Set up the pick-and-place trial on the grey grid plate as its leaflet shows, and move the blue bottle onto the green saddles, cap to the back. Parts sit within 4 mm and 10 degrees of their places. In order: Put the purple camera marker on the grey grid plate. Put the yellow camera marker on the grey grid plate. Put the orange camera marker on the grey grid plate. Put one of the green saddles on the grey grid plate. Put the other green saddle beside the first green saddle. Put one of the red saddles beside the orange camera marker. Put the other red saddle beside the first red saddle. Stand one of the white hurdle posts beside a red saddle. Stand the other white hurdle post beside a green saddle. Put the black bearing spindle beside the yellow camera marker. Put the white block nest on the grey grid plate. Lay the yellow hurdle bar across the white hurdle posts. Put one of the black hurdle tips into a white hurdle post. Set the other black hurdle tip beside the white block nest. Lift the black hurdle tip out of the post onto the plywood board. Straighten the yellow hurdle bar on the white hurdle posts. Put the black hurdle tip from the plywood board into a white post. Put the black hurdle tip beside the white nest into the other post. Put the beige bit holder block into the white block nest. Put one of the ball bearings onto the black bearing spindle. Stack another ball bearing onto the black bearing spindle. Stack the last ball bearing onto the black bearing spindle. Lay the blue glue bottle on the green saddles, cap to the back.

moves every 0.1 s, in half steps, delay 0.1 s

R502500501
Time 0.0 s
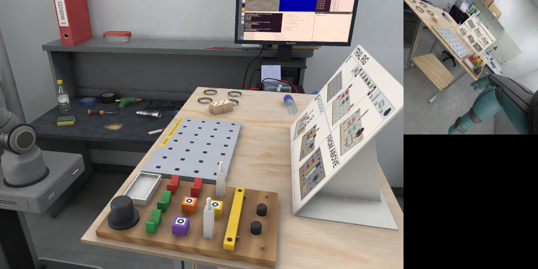C527 R365559403500600500598500481080t513490603i518589604m503590605e332566461

B502498500
B508494499
B517489499
B525483499
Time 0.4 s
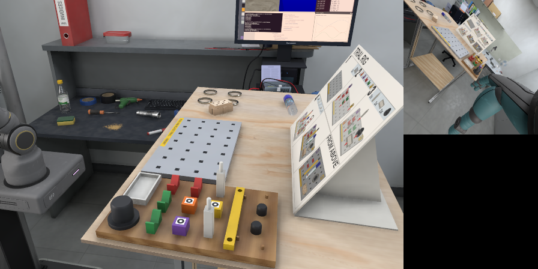C527 R366559401500600500598500480080t513490603i518589604m503590605e333566460

B533477498
B540472497
B546468497
R503500497 B550465497
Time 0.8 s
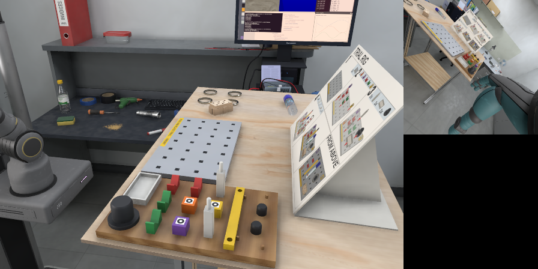C527 R378559388500600500598500480080t513490603i518589604m503590605e345566449

B554462497
B556460497
B557460497
B557460496
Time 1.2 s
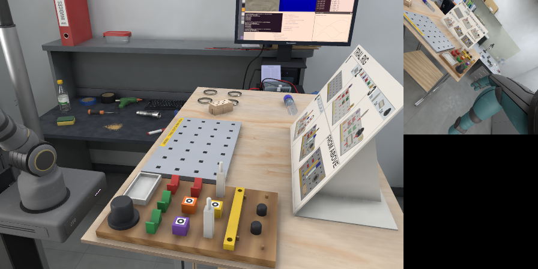C527 R397559367500600500598500479080t513490603i518589604m503590605e363566428

B555461496
B552464497
B548467497
B543470497
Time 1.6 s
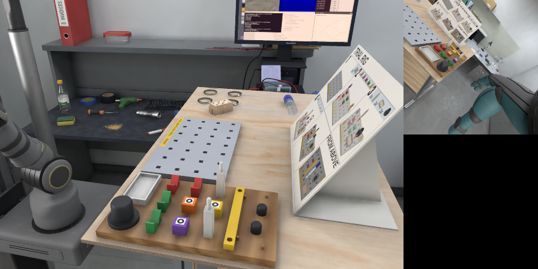C527 R415559345500600500598500478080t513490603i518589604m503590605e382566407

B536475498
B529480499
B521485499
B513491499
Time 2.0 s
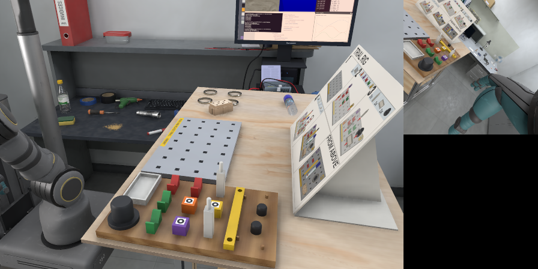C527 R426559332500600500597500477080t513490603i518589604m503590605e395566393

hold
hold
hold
hold
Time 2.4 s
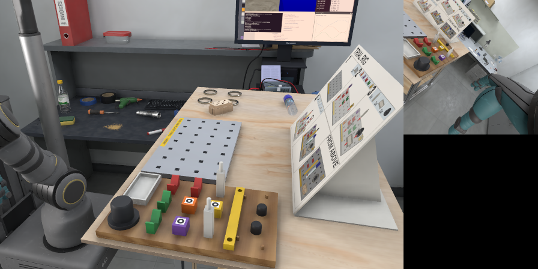C527 R428559331500600500597500477080t513490603i518589604m503590605e398566390

hold
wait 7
R504500500
R513502499
R530506500500498504500
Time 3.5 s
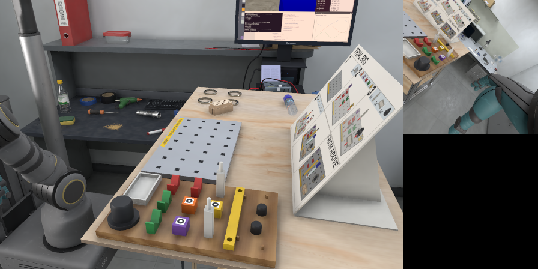C527 R428559331500600500597500477080t513490603i518589604m503590605e398566390

R554512502501496507500
R577518503500494511500e534492506
R597524507499494513500e543488512
R614528514499494513500e550486520
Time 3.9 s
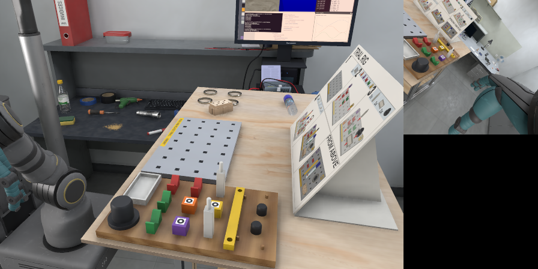C527 R434560331497600500598503479080t513490603i518589604m503590605e400565390

R625530524496494514500e553484528
R633532531494494513500e555482535
R634532543491494511500e553482545
R632530553490496509500e549480554
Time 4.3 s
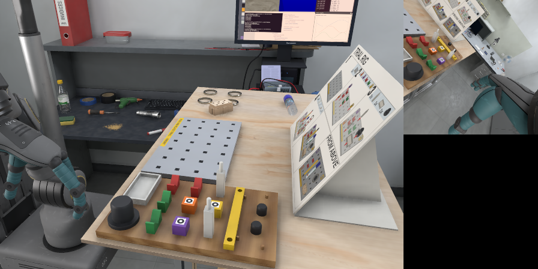C527 R452565333490599499598510482080t513490603i518589604m503590605e408563394

R624526560487496505500e541480561
R613520566485498500500e532480568
R599514569485498494500e519482572
R583506571486500487500e504484571
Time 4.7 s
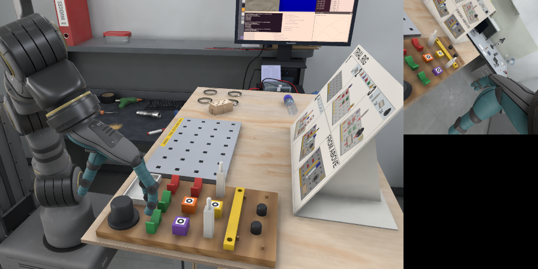C527 R472570342485599493598514484080t513490603i518589604m503590605e416560402

R566498568488502482500e490486570
R553494564492502477500e477486564
R540490559496502474500e467488556
R529490549499502471500e460492546
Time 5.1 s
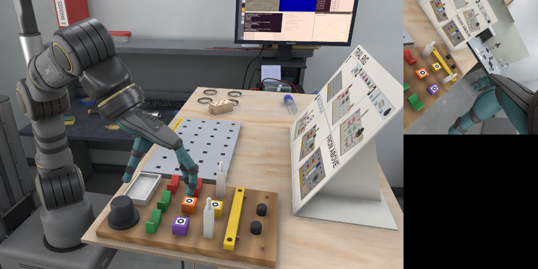C527 R485571352493599486598505483080t513490603i518589604m503590605e416558413

R519490541504502471500e454496535
R512492532508502471500e453498523
R509494526510502472500e452500514
R507498518511502474500e456500507
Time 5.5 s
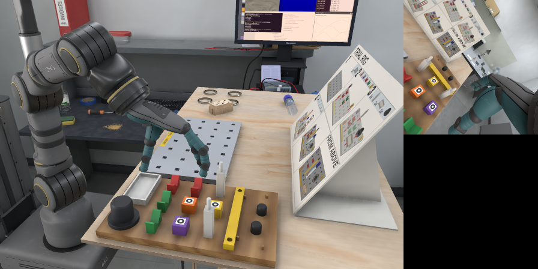C527 R489569360507599486598490481080t513490603i518589604m503590605e409556419

R505500513511502479500e462502503
R502502510512502483500e468502499
R502504505510502487500e477502499
hold
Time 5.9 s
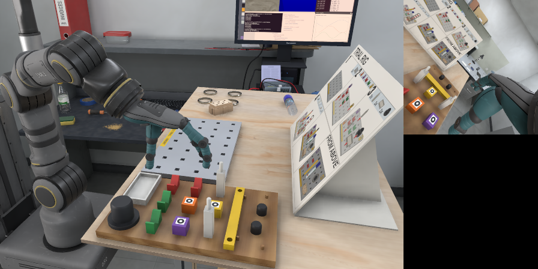C527 R490569363520598492595479479080t513490603i518589604m503590605e403557420

R502502501
hold
hold
hold
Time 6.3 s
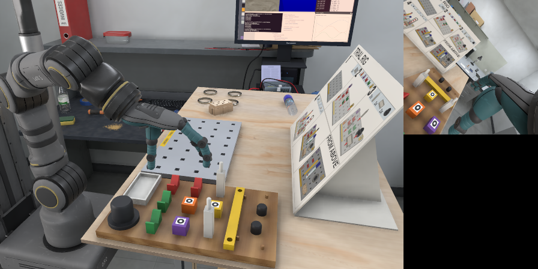C527 R490569363523597494595476478080t513490603i518589604m503590605e401557420

hold
hold
R503500497
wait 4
R501508498t500505501i500495501m500495500
R500516500t500510501i500490501m500489500
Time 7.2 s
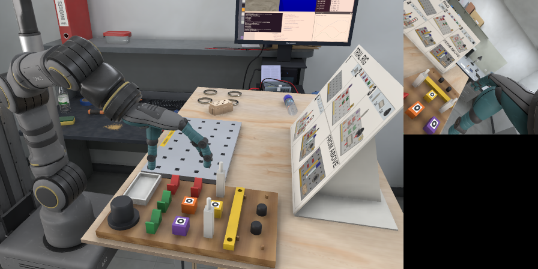C527 R490569363523597495595476478080t513490603i518589604m503590605e402557420

R500522500t500511501i500488501m500488500
R501524498t500513500i500488500m500488500
R503526499t500512500i500489500m500488500
R503526499t500511500i500489500m500488500
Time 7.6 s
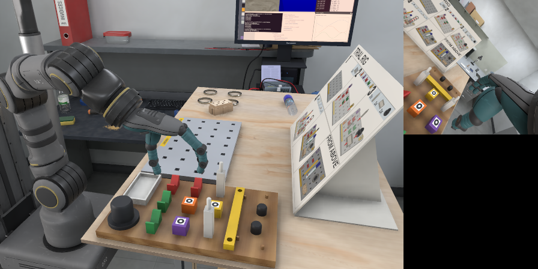C527 R490572363523597495595476478063t513501605i518576606m503577605e401557420

R502526501t500502500i500497500m500495500
R500526500t500506500i500498500
R501526498t500501500i500498500m500498500
R501528498t500504500i500495500m500495500
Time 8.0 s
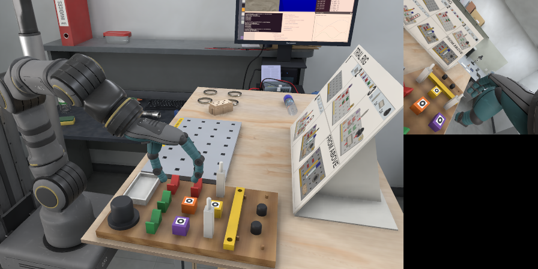C527 R490576363523597494595476478046t513510605i518568606m503568605e399557421

R501526498t500504500
R503526499t500505500m500499500
R503526499501500498500t501512498i500493499m500497499
R503526499t500501500i500498500m500499500
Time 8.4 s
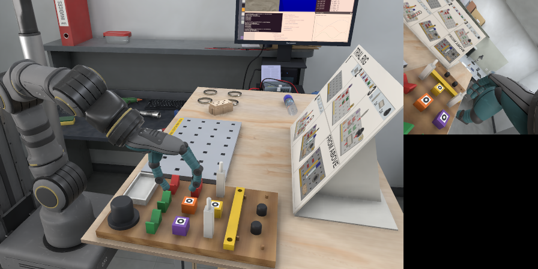C527 R490580363523597495595476478037t513514605i518564606m504564605e398557421

R501526498i500501500
R501526498i500503500
R501528498
R502528501
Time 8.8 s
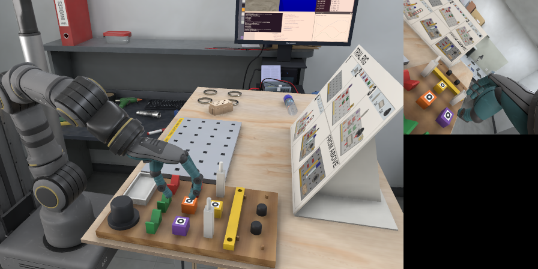C527 R490584363524597495594475478034t513516605i518563605m504563605e397557421

R502526501
R502526501
R501526498
R501526498
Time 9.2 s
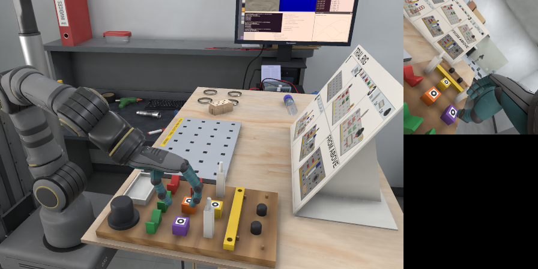C527 R490589363524597495594475478035t513516605i518563605m504563605e397557421

R501526498
R503526499
R503526499
R503526499
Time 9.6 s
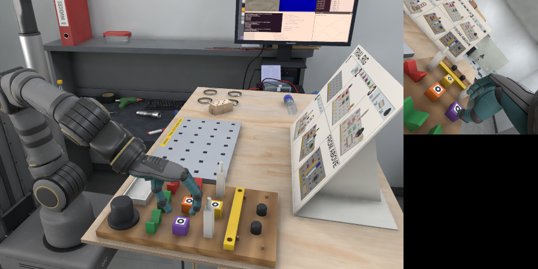C527 R490593363524597495594475478035t513516605i518563605m504563605e396557421

R501526498
R501526498
R501526498
R501526498
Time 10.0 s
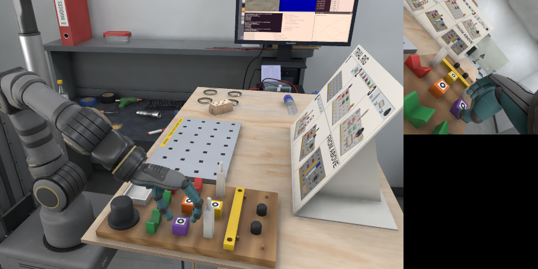C527 R491597363524597495594475478035t513516605i518563605m504563605e396557421

hold
hold
R502504501
hold
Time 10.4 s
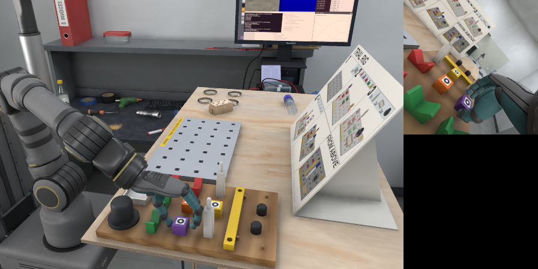C527 R490600363524597495594475478035t513516605i518563605m504563605e396557421

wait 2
Rt500504500i500498500m500497500
R501502498t500506500i500496500m500495500
Ri500496500m500495500
Rt500505500i500496500m500495500
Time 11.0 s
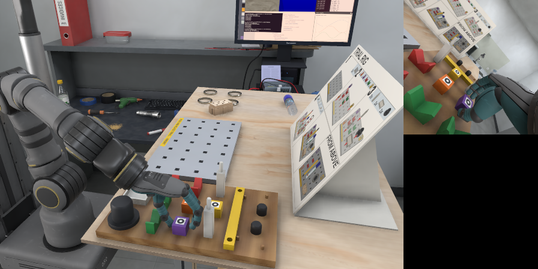C527 R490600363524597495594475478030t513518605i518562605m504561605e396557421

Rt500500499i500496500m500495500
Rt500499500i500496500m500497500
Ri500496500m500500499
R500496500i500495500
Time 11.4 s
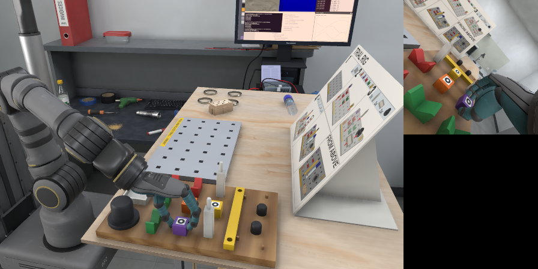C527 R490600363524597495594475478025t513519604i518557605m504556606e396557421

R500476500t500505499i500499499m500498499
R501450503t501512497i500495498m500495499
R506420520t501518495i500492497m500493498
R514404543
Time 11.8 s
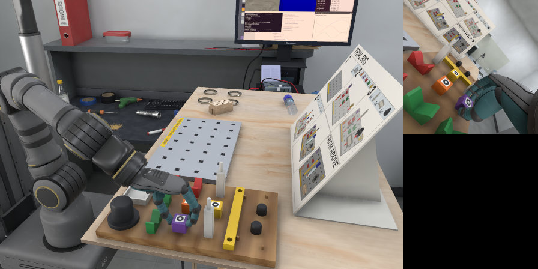C527 R490598363524597495594475478023t513519604i518555605m504556605e396558421

R524416580i499491498
R533440610
R537468631
R541486642
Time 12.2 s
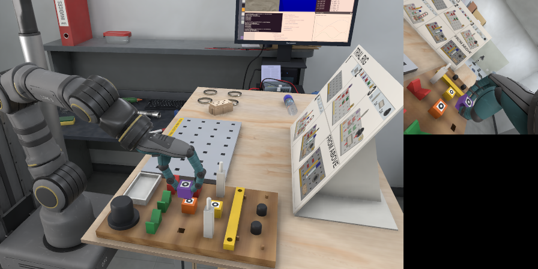C527 R493585373524597495594476478022t513521604i517555605m503555605e394558423

R542500645
R542506645
R541510646
R541510646
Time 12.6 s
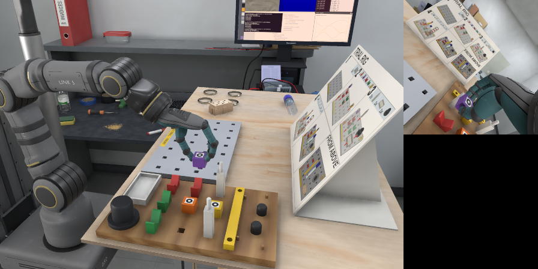C527 R500583396524597495594476478022t513521604i517555605m503555605e391559428

R541512646
R542512645
R542512645
R542512645
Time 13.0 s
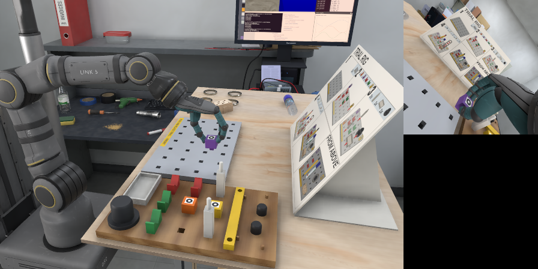C527 R506585419524597494594476478022t513521604i517555605m503555605e393559431

R541512646
R542512645
R541512646
R541514646
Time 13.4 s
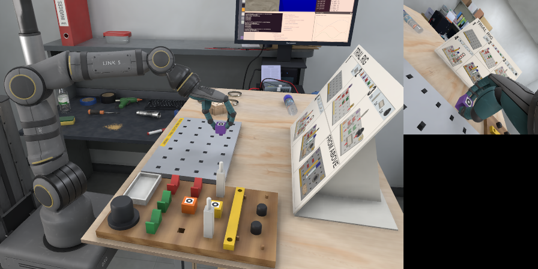C527 R513587442523597494594476478022t513521604i517555605m503555605e400558433

R539512646501498498500
R541512642
R539516630504500495500
R538528614
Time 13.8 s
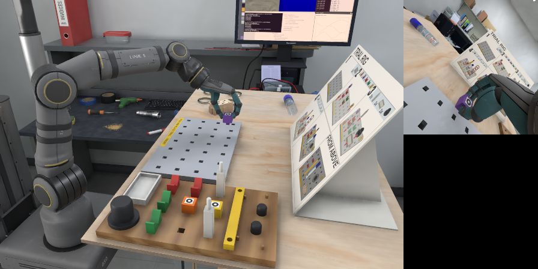C527 R519590464522597493595477479022t513521604i517555605m503555605e420557425

R527542584
R515546550
R506534522
hold
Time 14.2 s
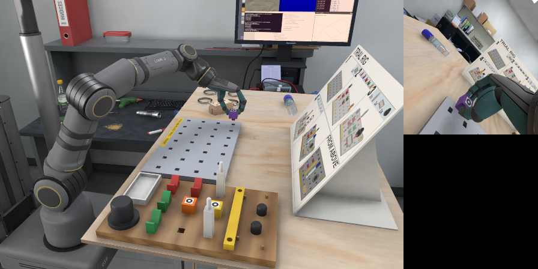C527 R524595480524597495594476478022t513521604i517555605m503555605e437563425

hold
hold
hold
hold
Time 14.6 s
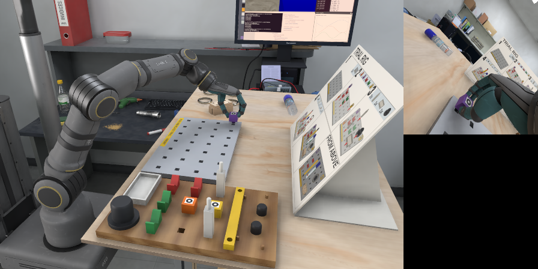C527 R524597481524597495594475478022t513521604i517555605m503555605e438563425

hold
hold
R500498496
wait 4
R502500496498500504500
R502502496498500506500
R502502496497498507500
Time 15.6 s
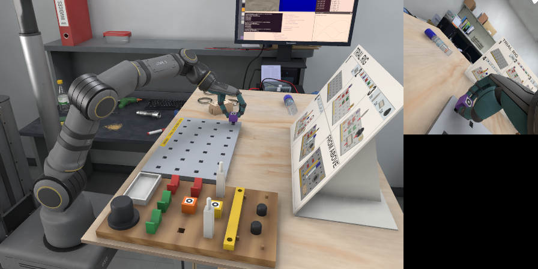C527 R524597481524597495594475478022t513521604i517555605m503555605e438563425

R501502498497498507500
R501504498t500515496i500491497m500493498
R501510498498500504500
R501512498
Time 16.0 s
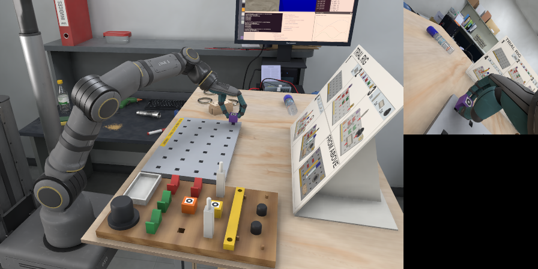C527 R524598480520598493595479479021t513521604i517555605m503555605e439564426

R499514497
R499512497
R499512497
R501508498
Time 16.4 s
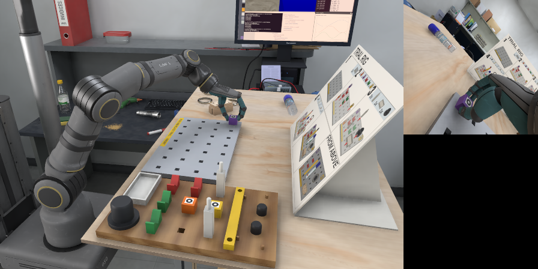C527 R524600480520598493596479479021t513521604i517555605m503555605e440564426

hold
hold
hold
Rt500512497i500494498m501495498
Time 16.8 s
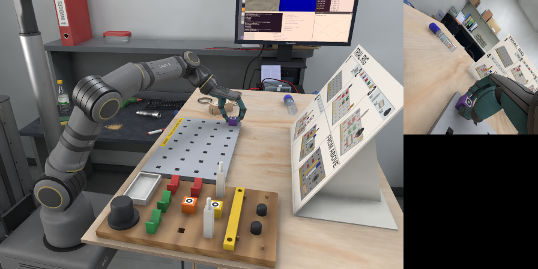C527 R524601481520598493596479479021t513521604i517555605m503555605e440564426

R502498496t500504499i500498499m500498499
Rt500499500i500501500m500501500
Rt500499500i500501500
Rt500498500i500502500m500502500
R499494497t500498500i500502500m500503500
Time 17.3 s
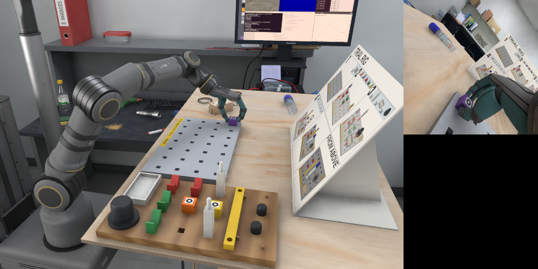C527 R524601480519598493596479479025t513519604i518556605m503556605e440564426

R500470496502500501500t500496500i500505500m500506500
R498442490501500503500i500505500
R495416465t500498500m500504500
R489406434500500504500
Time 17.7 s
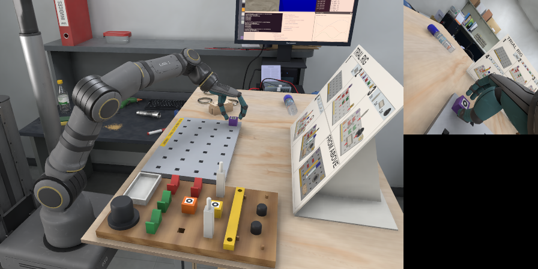C527 R524598480519598493596480479032t513516604i518560605m503561605e440564426

R484416397502500505500i500501500
R479436371
R476462354502500505500
R476482350500500504500
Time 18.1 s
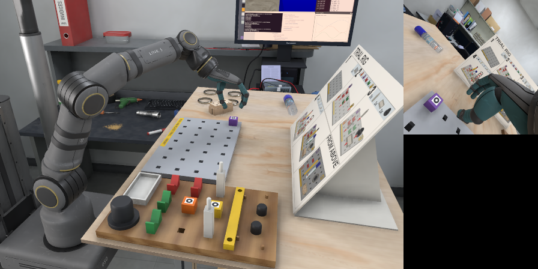C527 R522584467517598494596482479035t513515604i518562605m503563605e431560422

R476494348499500506500t500501500
R479496347502502505500
R480494345
R477490342503500503500
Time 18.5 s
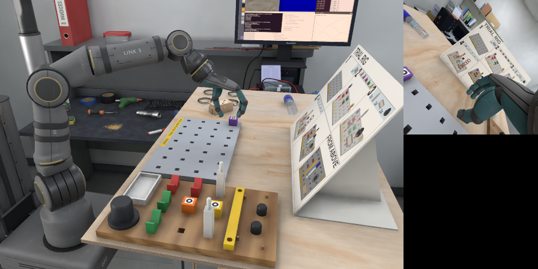C527 R518582444514599494597485479034t513515604i518562605m503563605e412557429

R474492343503500503500
R474494343
R476496344502500505500
R476496344
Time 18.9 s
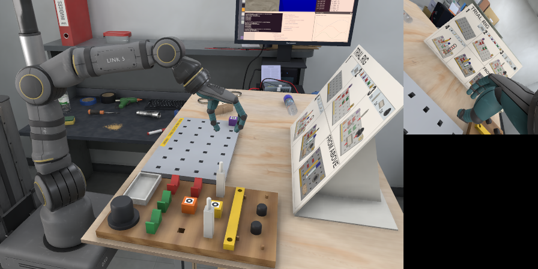C527 R514581420513599496597487479034t513516604i518562605m503563605e407557431

R476500344502500505500
R477508346502500505500
R478522349
R479542358500500504500
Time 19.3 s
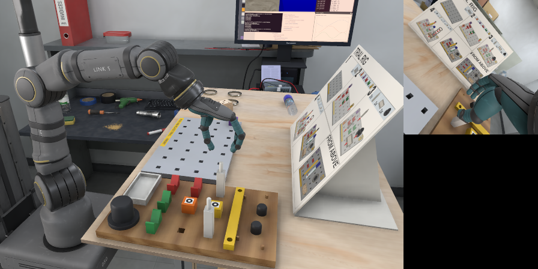C527 R510581396510599498597490479034t513516604i518562605m503563605e409556427

R483568388500500504500
R488588423500500504500
R494588458
R497574481
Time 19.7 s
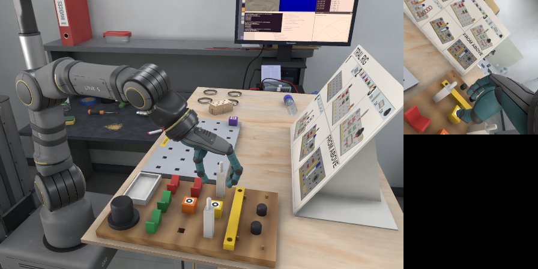C527 R507590377508600498597492479034t513516604i518562605m503563605e412556422

R499548493
hold
hold
hold
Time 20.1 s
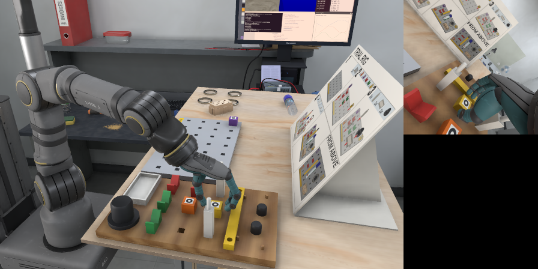C527 R507599375507600498597493479034t513516604i518562605m503563605e412556421

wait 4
R502500501
hold
hold
hold
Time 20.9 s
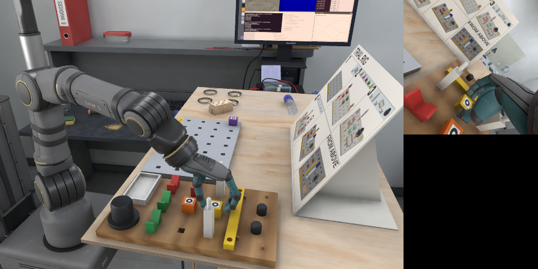C527 R507600375507600498597493479034t513516604i518562605m503563605e412556421

hold
Rt500504500i500496500m500495500
R502502501
Rt500504500
Rt500504500i500497500m500495500
R501502498i500497500m500496500
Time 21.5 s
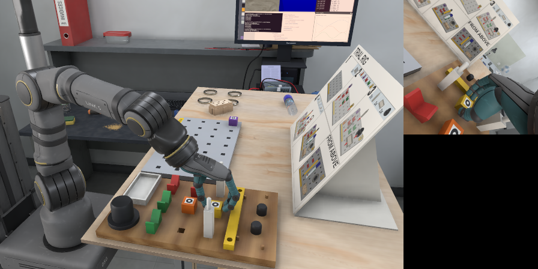C527 R507600375507600498597493479027t513519604i518559605m503558605e412556421

Rt500504500i500497500m500495500
Rt500499500i500497500m500501500
R501496498t500505499i500499500m501499499
R501478498t501511497i500495498m501497498
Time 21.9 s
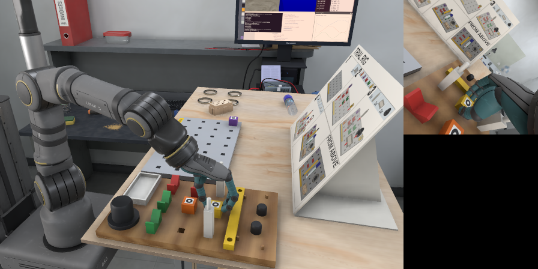C527 R507600375507600498597493479023t513520605i518557605m503556605e412556421

R500454500t501517495i500492497m500494498
R501418503
R500392509t501515496i500492498
R501378527
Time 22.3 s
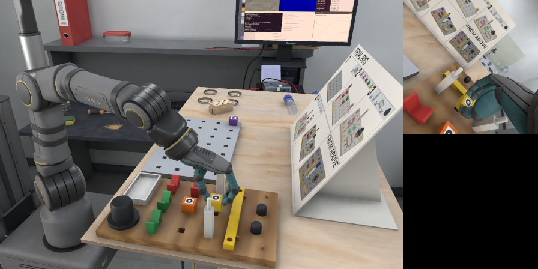C527 R507594375507600498597493479021t513522604i518556604m503556605e412556421

R502382551m501494498
R504410582500502500500i499491498
R504444611
R505482629e474500545
